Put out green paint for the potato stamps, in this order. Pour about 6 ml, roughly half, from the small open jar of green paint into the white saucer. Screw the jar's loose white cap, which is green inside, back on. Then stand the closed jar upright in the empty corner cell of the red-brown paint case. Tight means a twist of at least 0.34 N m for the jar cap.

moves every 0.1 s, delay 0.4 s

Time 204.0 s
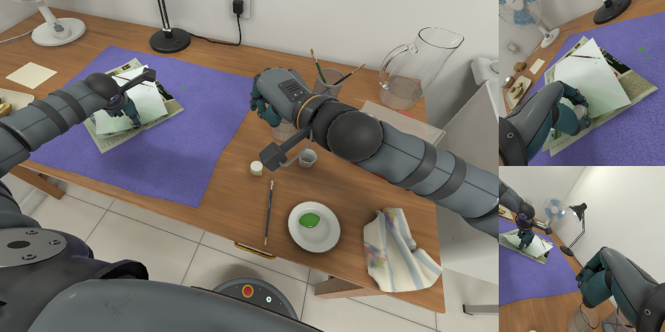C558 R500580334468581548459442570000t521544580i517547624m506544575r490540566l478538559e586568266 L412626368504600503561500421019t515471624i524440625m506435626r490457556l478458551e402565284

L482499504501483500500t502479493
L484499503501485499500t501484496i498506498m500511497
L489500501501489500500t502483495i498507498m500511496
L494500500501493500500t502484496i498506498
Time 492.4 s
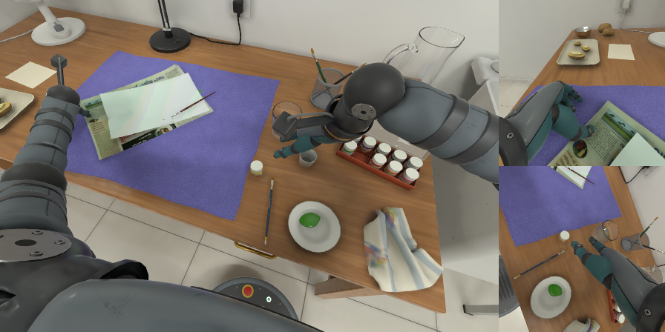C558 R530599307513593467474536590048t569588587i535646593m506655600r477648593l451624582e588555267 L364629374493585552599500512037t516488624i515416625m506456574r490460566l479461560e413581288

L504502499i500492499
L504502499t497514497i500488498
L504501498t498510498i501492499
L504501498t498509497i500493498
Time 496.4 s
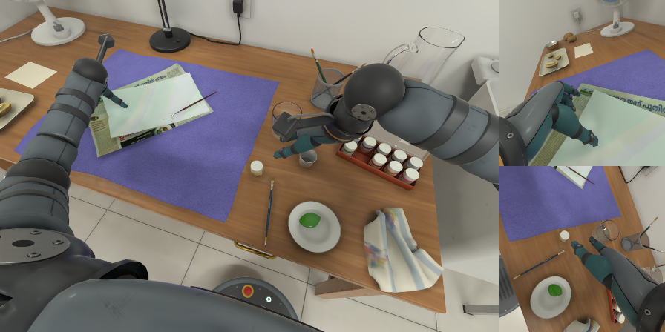C558 R530599307513593467474536590048t569588587i535646593m506655600r477648593l451624582e589555267 L394619380503594534597506475065t515508624i515399625m506456575r490460566l479461560e415581289

L549499507492515503500
L549499506492514503500
L548500506492514502500
L546500506493514502500
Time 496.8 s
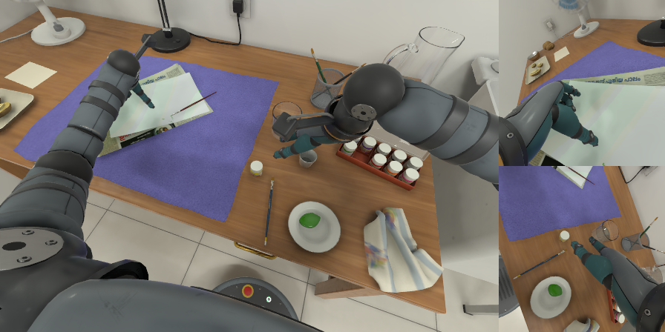C558 R530599307513593467474536590048t569588587i535646593m506655600r477648593l451624582e589555267 L415619384504598521588506453065t515508624i515399625m506456575r490460566l479461560e423582295

L541499505494512502500
L530499503496509502500
L518499501497506501500
L508499499
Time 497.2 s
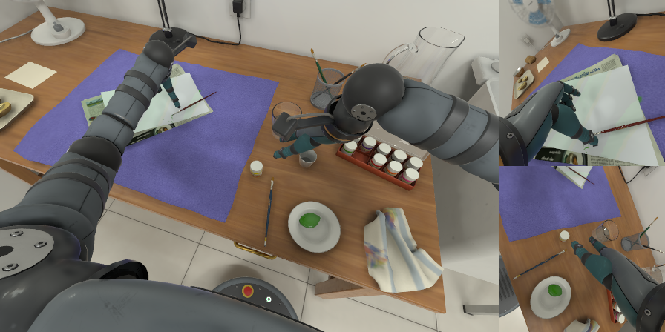C558 R530599306513593467474536590048t569588587i535646593m506655600r477648593l451624582e588555267 L437620387503600507575503434065t515508624i515399625m506456575r490460566l479461560e434581301

hold
hold
hold
hold
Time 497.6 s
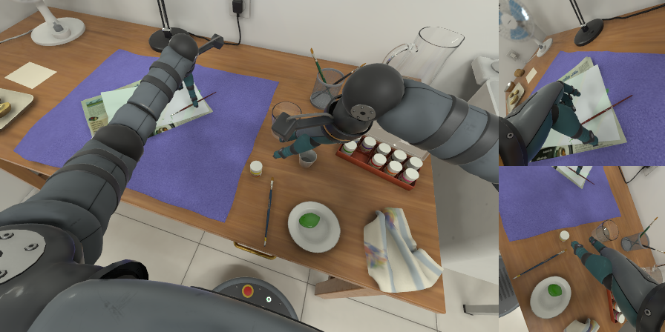C558 R530599306513593467474536590048t569588587i535646593m506655600r477648593l451624582e588555267 L450620388500600499564499423065t515508624i515399625m506456575r490460566l479461560e442578306

hold
L500500499
hold
hold
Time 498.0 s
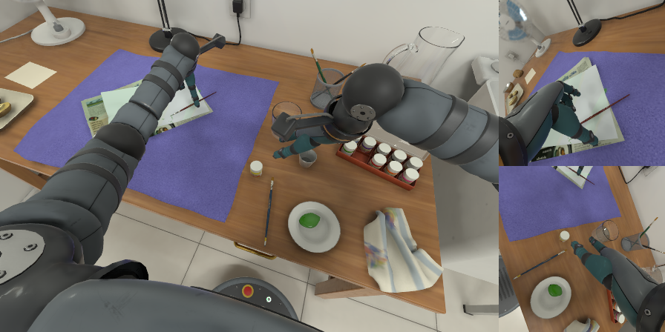C558 R530599306513593467474536590048t569588587i535646593m506655600r477648593l451624582e588555267 L451620388501600499564499423065t515508624i515399625m506456575r490460566l479461560e443578306

hold
hold
Lt500501500i500499500
Lt500503499i500497499
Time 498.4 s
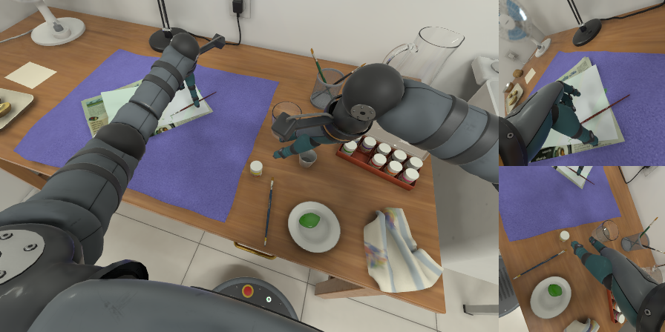C558 R530599306513593467474536590048t569588587i535646593m506655600r477648593l451624582e588555267 L451620389501600499564499423065t515508624i515399625m506456575r490460566l479461560e443578306

Lt500504499i500496499
hold
hold
hold
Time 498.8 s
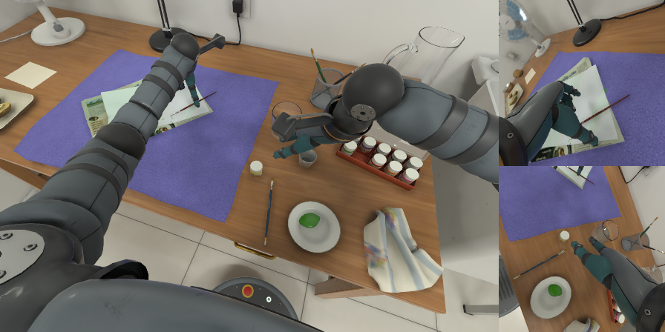C558 R530599306513593467474536590048t569588587i535646593m506655600r477648593l451624582e588555267 L451620389501600499564499423065t515508624i515399625m506456575r490460566l479461560e443578306

hold
hold
Lt500493501i500505501
L500500498t500488501i500510501
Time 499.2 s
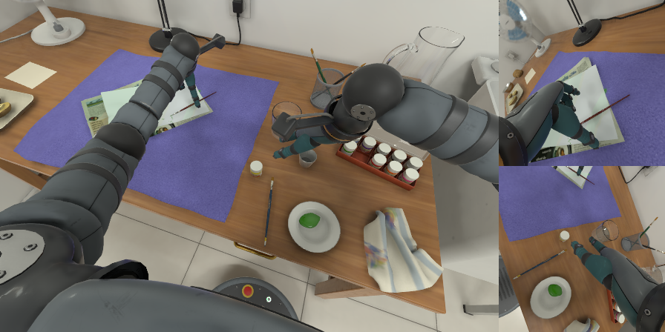C558 R530599306513593467474536590048t569588587i535646593m506655600r477648593l451624582e588555267 L451620389501600499564499423071t515512623i515395624m506456575r490460566l479461560e443578306

L500502498t500486501i500513501
L500503498i500514493
L501503499i500513487
L501503499t500499497i501512484
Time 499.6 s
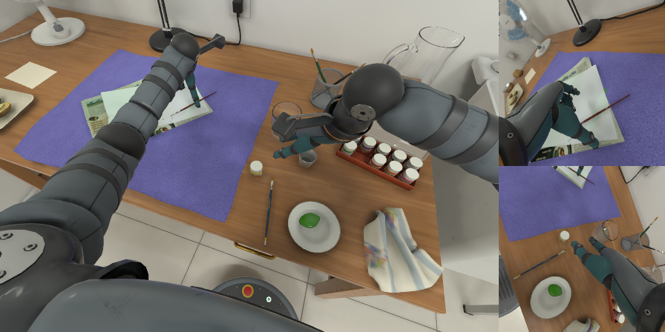C558 R530599306513593467474536590048t569588587i535646593m506655600r477648593l451624582e588555267 L451620389501600499564499423069t515511623i515396624m506456575r490460566l479461560e443578306

L501502498t500495493i501510490
L500503498t501489485i501510496
L500503498t501490484i501509499
L501503498t501491489
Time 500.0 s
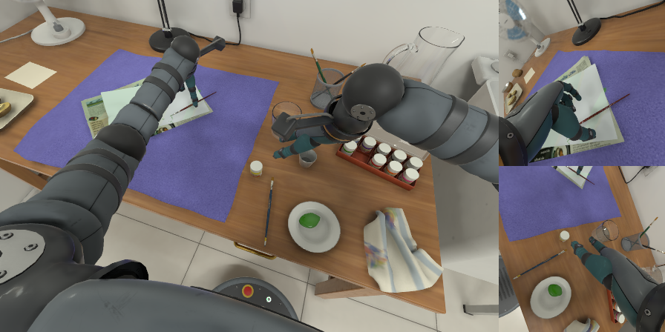C558 R530599306513593467474536590048t569588587i535646593m506655600r477648593l451624582e588555267 L451622389501600499564499423045t515496625i515417618m506456575r490460566l479461560e443579306

L501503498t501491496i501506500
L500503498t501489499i501505500
L500503498t501490500
L501503498t500498500i500501499
